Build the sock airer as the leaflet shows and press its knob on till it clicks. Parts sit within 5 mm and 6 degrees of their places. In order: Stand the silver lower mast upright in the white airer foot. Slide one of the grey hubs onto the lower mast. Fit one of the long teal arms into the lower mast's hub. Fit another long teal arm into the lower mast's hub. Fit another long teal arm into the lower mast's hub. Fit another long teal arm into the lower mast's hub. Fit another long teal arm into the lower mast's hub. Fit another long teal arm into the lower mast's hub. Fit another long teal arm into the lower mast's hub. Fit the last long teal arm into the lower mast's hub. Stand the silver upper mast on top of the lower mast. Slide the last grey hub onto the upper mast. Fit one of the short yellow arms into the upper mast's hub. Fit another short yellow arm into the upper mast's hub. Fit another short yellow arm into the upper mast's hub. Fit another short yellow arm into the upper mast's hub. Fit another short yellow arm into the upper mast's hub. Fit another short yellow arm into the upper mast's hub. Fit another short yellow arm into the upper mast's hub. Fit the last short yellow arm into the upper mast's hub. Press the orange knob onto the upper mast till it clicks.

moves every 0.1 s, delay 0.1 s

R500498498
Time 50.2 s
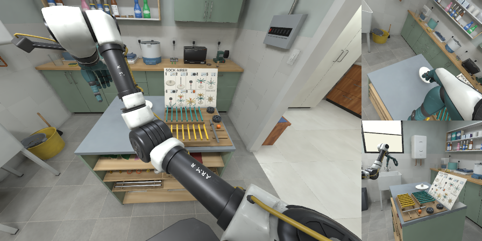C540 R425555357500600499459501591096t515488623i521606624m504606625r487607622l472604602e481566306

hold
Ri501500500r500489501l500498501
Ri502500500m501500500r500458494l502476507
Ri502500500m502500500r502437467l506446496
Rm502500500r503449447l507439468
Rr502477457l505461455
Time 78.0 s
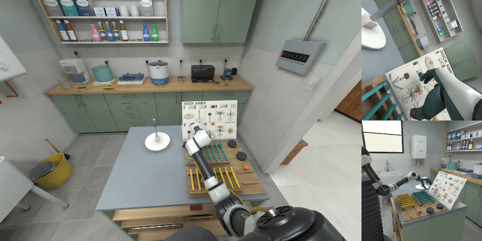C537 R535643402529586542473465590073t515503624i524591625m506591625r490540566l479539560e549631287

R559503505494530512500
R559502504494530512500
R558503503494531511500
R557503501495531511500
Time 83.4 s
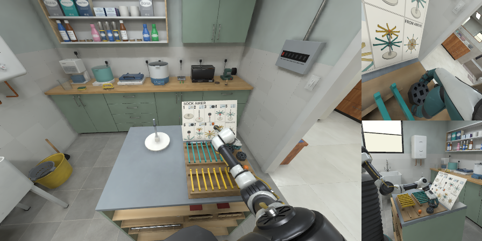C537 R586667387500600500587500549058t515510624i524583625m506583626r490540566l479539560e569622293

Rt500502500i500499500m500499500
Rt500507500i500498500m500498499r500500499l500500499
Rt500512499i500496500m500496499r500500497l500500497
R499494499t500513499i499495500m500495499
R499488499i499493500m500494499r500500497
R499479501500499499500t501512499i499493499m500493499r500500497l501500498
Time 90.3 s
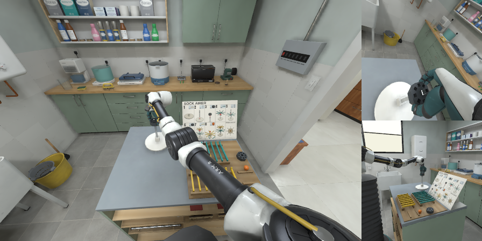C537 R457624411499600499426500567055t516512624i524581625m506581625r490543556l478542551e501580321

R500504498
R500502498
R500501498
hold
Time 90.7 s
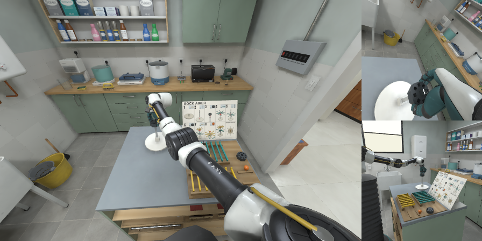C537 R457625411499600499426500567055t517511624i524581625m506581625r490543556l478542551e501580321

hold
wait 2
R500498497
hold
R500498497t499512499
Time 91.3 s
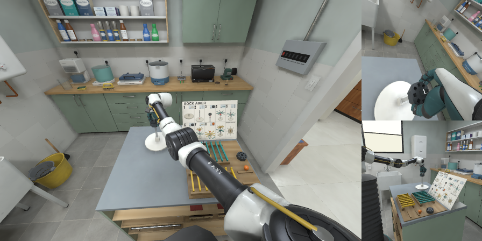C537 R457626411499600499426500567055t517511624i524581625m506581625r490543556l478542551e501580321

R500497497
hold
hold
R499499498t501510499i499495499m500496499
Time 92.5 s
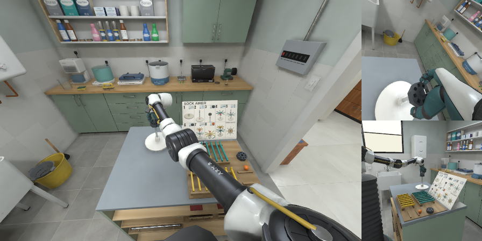C537 R457625411499600499426500567070t515504624i524589625m506589625r490541560l478541554e501581321

R500479498r500500502
R500480498r500500502
R500484498r500500502l500500502
R500489498r500500502
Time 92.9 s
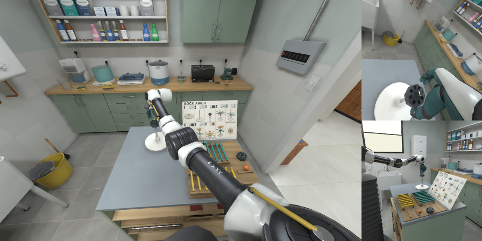C537 R457618411499600499426500567070t515504624i524589625m506589625r490541563l479539558e500579322

R500492498r500500502
Rr500500502
hold
hold
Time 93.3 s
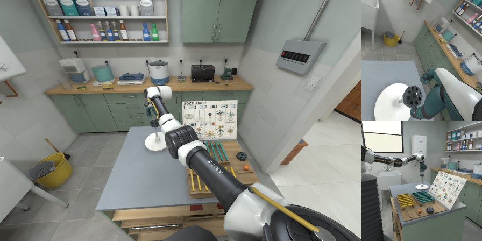C537 R457616411499600499426500567070t515504624i524589625m506589625r490541565l478539559e500578322

R503494497501499500500t500512500i500488500m500488500
R508489496502497501500
R517486494504494501500t500511500i500488500m500488500
R526489492505491500500t500510500i500488500m500487500
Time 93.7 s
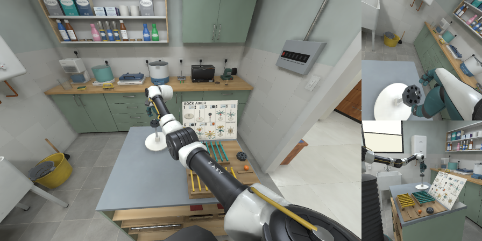C537 R459614411499600500425499566052t515513625i524580625m506580626r490541566l478539559e502581322

R535499487506489499500t500509500i500488500m500488500
R540511483507488499500t500509500i500488500m500488500
R539521478508487499500t500510500i500494500m500494500
R537527475508487499500t500503499i500497499m500497499
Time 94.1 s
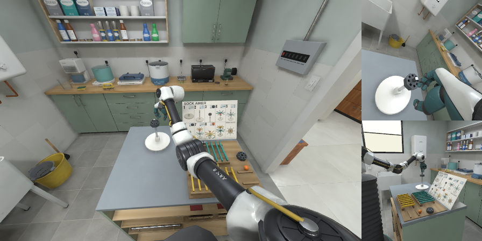C537 R472614407499600510416494553027t515524625i524566626m506566626r490541566l478539559e511596319

R534529473507487498500t501516495i499491497m499491496r500500498l501500499
R533529471507488498500t500504499i500497499m500497499r500499500l501500500
R533529469507488497500t501514496i499493498m500493497r500500498l500500499
R533527468506488497500t502519492i498491497m500492496r500500497l500500497
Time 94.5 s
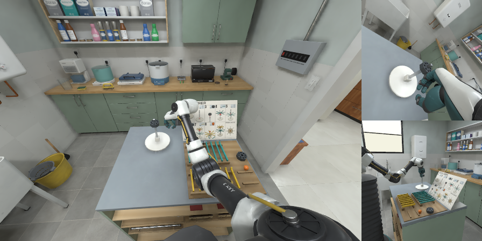C537 R487626396498598521407491536007t516536622i523558624m506558623r490540565l479539559e527614310

R532525467506488497500t499498501i500502501m500502501r500500501l500500501
R531525466506487496500t498488505i501508503m500508504
R530525465506487496500r500500502l500500502
R528524466506488495500r500500501l500500501
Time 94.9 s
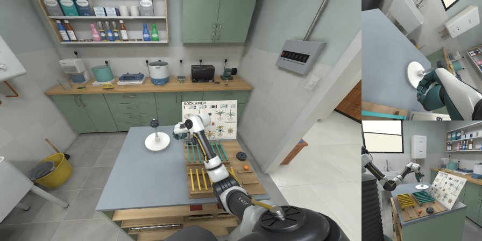C537 R503639381499595532401494515010t515535623i523560625m506560625r490540565l479539559e552626294

R524521470505489496500
R520519475504490497500
R514517482503492497500
R508515488503495498500
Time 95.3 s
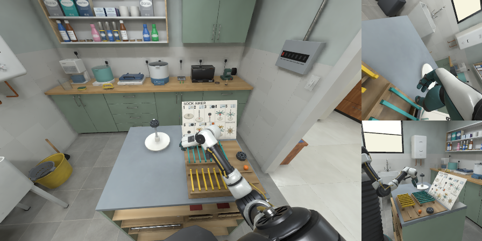C537 R512647371499592539400498501016t515531625i524562626m506562625r490540566l478539560e566627286

R503510495
R500506498500499500500
R499503500
hold
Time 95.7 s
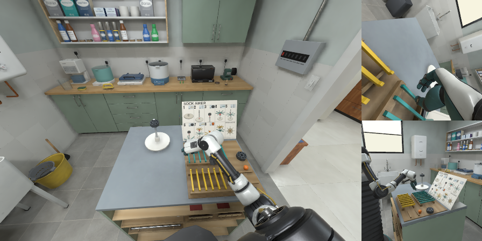C537 R514652368498591541400500496016t515531625i524562626m506562625r490540566l478539560e570627282

hold
R499498499
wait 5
R498499500
R498499501
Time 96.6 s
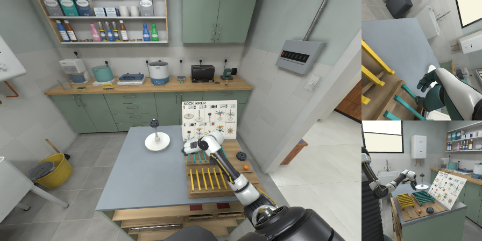C537 R514653368498591541400500496016t515531625i524562626m506562625r490540566l478539560e569627282

hold
hold
hold
R499504500
R498511500
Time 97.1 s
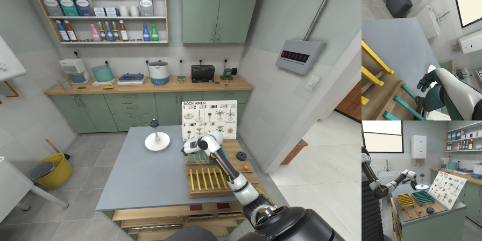C537 R514653368498591541400500496016t515531625i524562626m506562625r490540566l478539560e569627282

R498517500
R498520500
R498517500501500499500
R499510500
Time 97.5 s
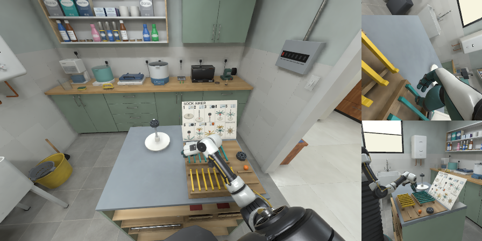C537 R513660369498591540400500496016t515531625i524562626m506562625r490540566l478539560e566629280

R499504499
R500500499
hold
hold
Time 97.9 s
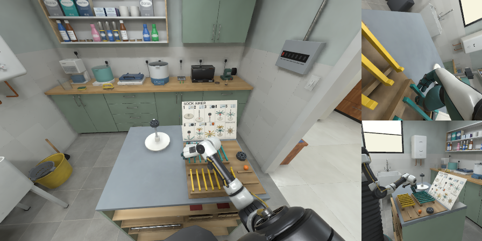C537 R513663369499591541400501496016t515531625i524562626m506562625r490540566l478539560e565630279

R499499500t500507500i500494500m500495500
R499500500499501500500
Rt500507500i500494500m500494500
R499499500500500500500t500506500i500494500m500494500
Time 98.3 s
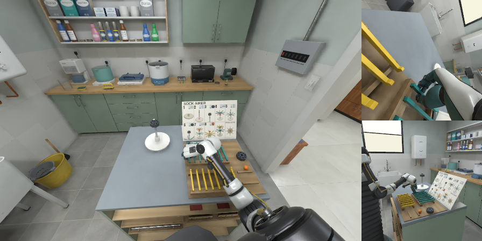C537 R513663369499591540400500496006t515536625i524558626m506558626r490540566l478539560e564630280

Rt501503499i500498499m500499499
R499499499t501508497i499496498m500498498r500500499l501500499
Rt501511496m500497498r500500497l501500497
R499498499m500496498
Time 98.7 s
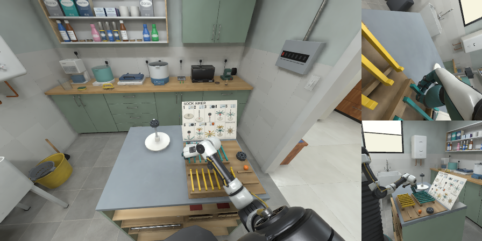C537 R513663369499591541400500496004t515538625i524556626m506557626r490540565l479539559e564630280

R499494499i499494498m500495498r500500497l501500497
R499489499r500500497l501500498
R499483500
R499478500r500500497l500500498
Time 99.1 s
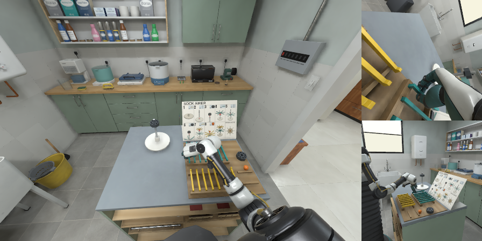C537 R513661369499591541400500496004t515538625i524556626m507557626r490540562l479539556e565630280

R500475502
R501472507t502510497r500501497l500500498
R503467516500501500500
R505463524500502500500
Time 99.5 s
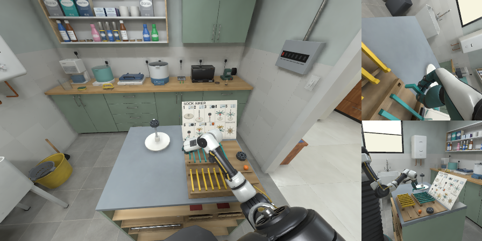C537 R514650371499591541400500496004t515538625i524556626m507557626r490540559l479539553e567627284

R507461529500503500500m499495498r500501499l500501499
R509459531501503500500
R510457531501503501500
R511456530501503501500r499501499l500501499
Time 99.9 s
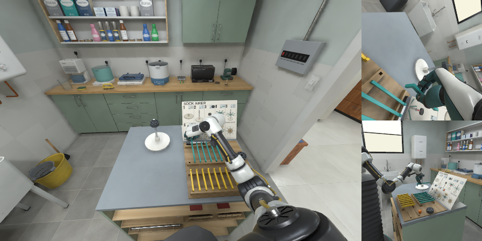C537 R518633384500591541400500500004t515538625i524556626m506557626r490541558l479540552e567620297

R513456528501503501500
R513458525502503501500
R511462522502503501500
R510467518501502501500
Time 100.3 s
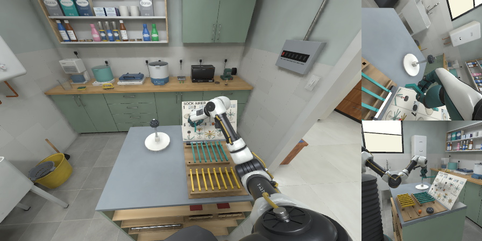C537 R523616396500590543400498505004t515538625i524556626m506557626r490542557l478541552e566610309

R508474513501502501500
R506479509
R504485505501501501500
R502490502
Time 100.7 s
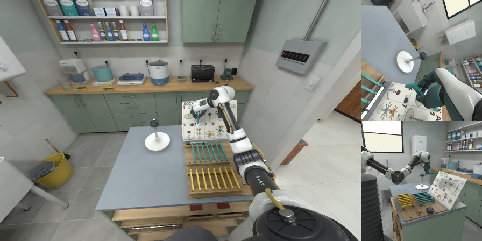C537 R527606402500590543400497507004t515538625i524556626m506557626r490542557l478541552e564603315

R501495500
hold
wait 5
R499497497
hold
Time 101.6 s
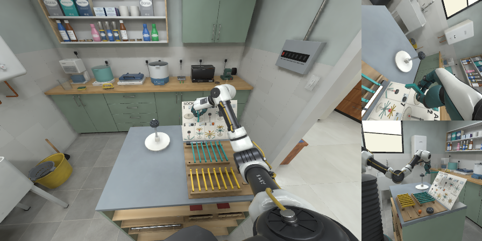C537 R527605402500590544400496508004t515538625i524556626m506557626r490542557l478541552e564601316

R500498498
hold
B500501500
B504508503
B510520509
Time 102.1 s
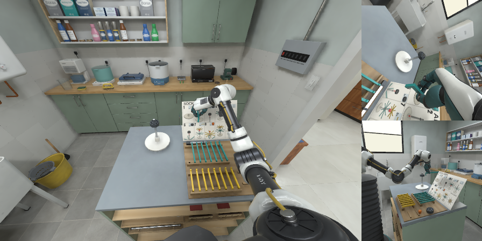C537 R527605402499590544400496508004t515538625i524556626m506557626r490542557l478541552e563601316

B515534515
B520544519
R491498500 B523550521
B523552522
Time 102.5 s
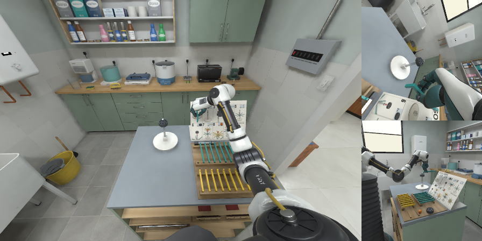C537 R526604402499590544400496507004t515538625i524556626m506557626r490542557l478541552e558602316

B521547520
B518539517
B512527512
B506513506
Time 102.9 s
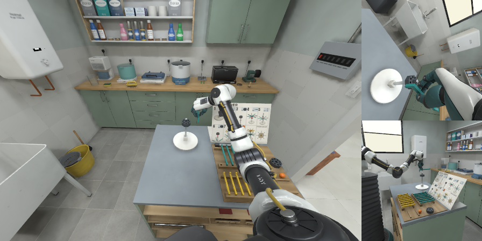C537 R529604402500590544400497508004t515538625i524556626m506557626r490542557l478541552e568601315

hold
hold
hold
hold
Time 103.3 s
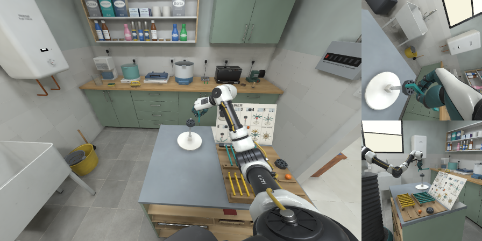C537 R529605402500590544400496508004t515538625i524556626m506557626r490542557l478541552e566601315

hold
hold
hold
hold
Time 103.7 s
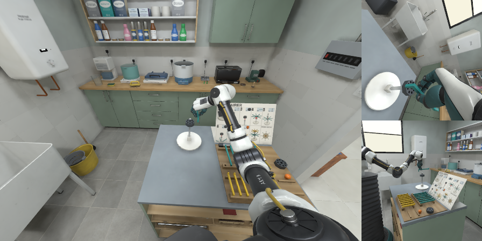C537 R527604402500590544400496507004t515538625i524556626m506557626r490542557l478541552e565602316

hold
hold
R497498504
R495498511
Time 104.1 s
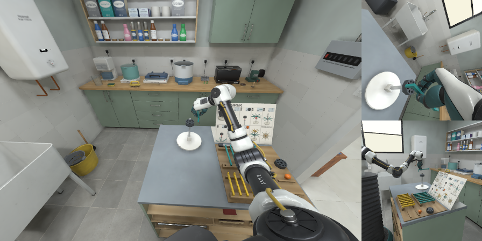C537 R528605402500590544400496508004t515538625i524556626m506557626r490542557l478541552e564601316

R494498519501500501500
R493499525
R490500533502501500500
R486502537
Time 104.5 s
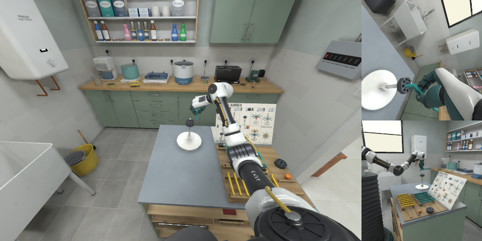C537 R526605411499590544400495507004t515538625i524556626m506557626r490542557l478541552e556598321

R483508530
R483513519501500499500
R488516509500500499500
R493515502499499499500
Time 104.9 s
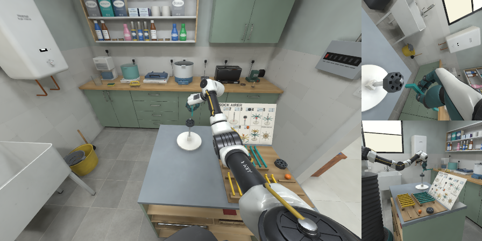C537 R520609423499590545400495508004t515538625i524556626m506557626r490542557l478541552e543589327

R497511498
R498505498
R499501498
R499499498
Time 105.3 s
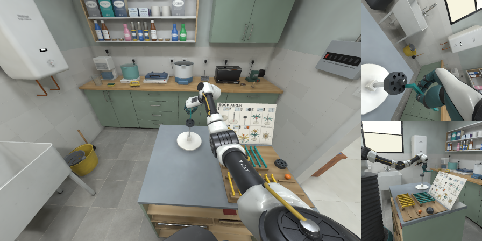C537 R518614425499590544400496507004t515538625i524556626m506557626r490542557l478541552e541588328

hold
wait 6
R499499499500501499500
R499500500500502499500
R499500500500502499500
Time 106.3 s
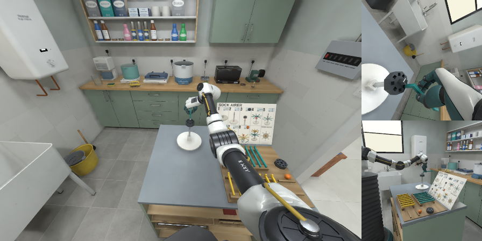C537 R518615425500590544400497508004t515538625i524556626m506557626r490542557l478541552e540588328

R499500499
R499500499
R500501498500500500500
R500501498
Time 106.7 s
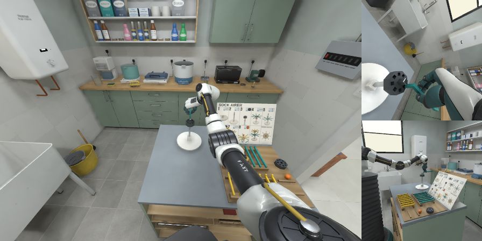C537 R518616426502590543400497509004t515538625i524556626m506557626r490542557l478541552e539588328

R500502498
R499503498
R499503498
R499503498
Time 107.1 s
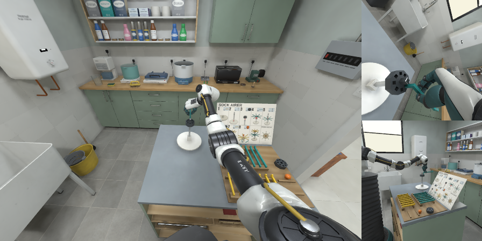C537 R518618426502590543400497509004t515538625i524556626m506557626r490542557l478541552e539589327

R500503497
R500504497
R500504498
R499503498
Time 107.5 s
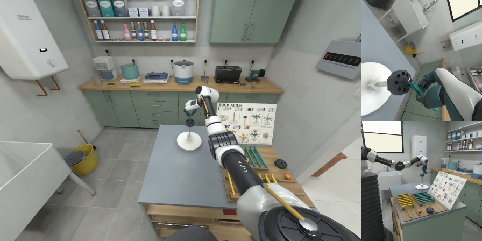C537 R518621425502590543400497509004t515538625i524556626m506557626r490542557l478541552e540590327

R499503498
R499502498
hold
hold
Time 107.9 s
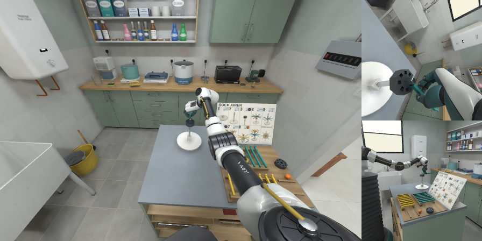C537 R518622425502590543400497509004t515538625i524556626m506557626r490542557l478541552e540590327

hold
R500499498t501506498i499497499m500497498
R500500498t500501500i500499500m500499500
Rt500498500i500502500m500502500
Rt500496500i500504500m500504500
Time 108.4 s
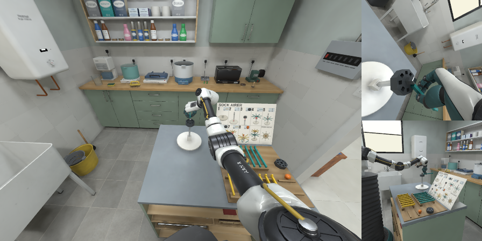C537 R518623425502590543400497509006t514536625i524557626m506558626r490542557l478541552e540590327

Rt500494500i500507500m500507500r500500502l500500501
Rt500495500i500505500m500504500r501498503
R499492497r500499506l501498505
R500485497r500500504l500499504
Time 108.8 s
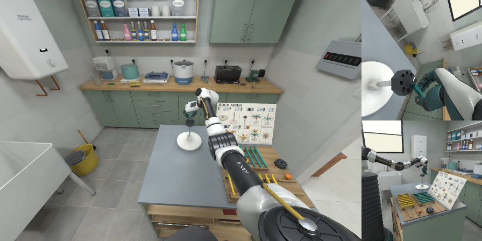C537 R518622425502590543400497509017t514531625i524563626m506563626r490540560l478541553e540590327

R506478495498500501500t501500500r500500503l500499502
R513475492497500502500i499499500m500499500r500500502l500500502
R526482485494500502500r500500502
R537494478491499502500r500500502
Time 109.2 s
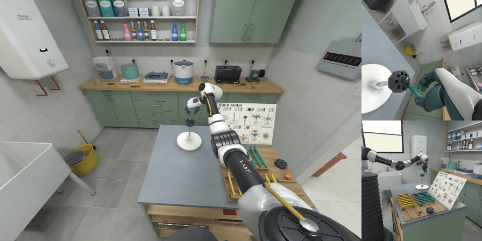C537 R522615423500591540401496509017t515531625i524562626m506563626r490541563l478540557e542589327

R541505473490499501500r500500502l501500502
R538515470490499501500
R534521469489498501500
R532524468489498500500l500499501
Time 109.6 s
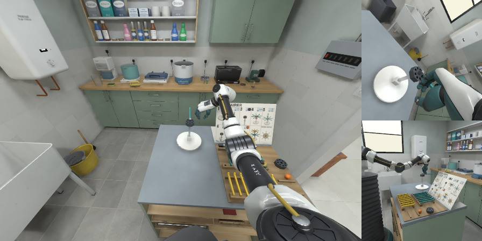C537 R538619412498596527400495509016t515531625i523562626m506562626r490541566l479540559e556592324

R531525467490498500500
R530525466490499500500
R530524466490499500500
R529524466490499500500
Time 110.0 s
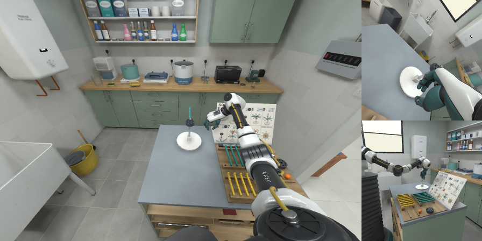C537 R551630397497599512400496507016t515531625i523562626m506562626r490541566l478539560e569597316

R529524465490499500500
R528523465490499499500
R527523464490499499500
R526523464490499500500
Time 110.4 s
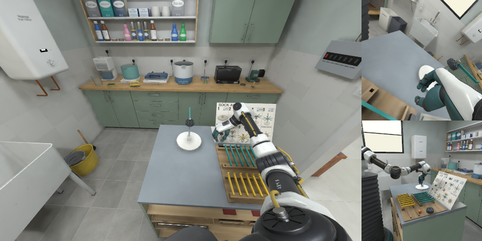C537 R565643381498600496400498506016t515531625i523562626m506562626r490541566l478539560e584598305

R526523463490500499500
R524523464491500499500
R519521469492500499500
R514520474494501500500
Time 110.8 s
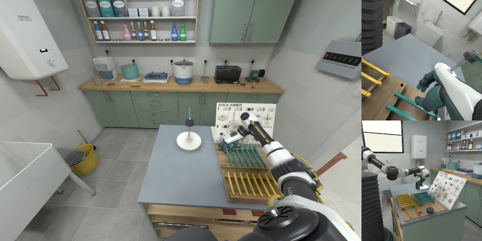C537 R574652367499599484400500506016t515531625i523562626m506562626r490541566l478539560e591597299

R507519485496501500500
R502519494
R498513499
R498507499
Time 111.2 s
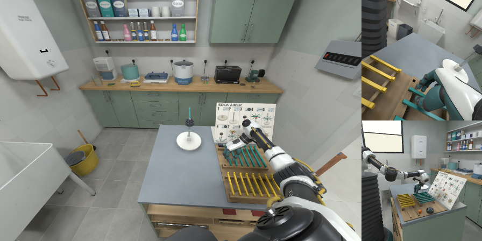C537 R577661362498598479400500507016t515531625i523562626m506562626r490541566l478539560e591600297

R499502499
hold
hold
hold
hold
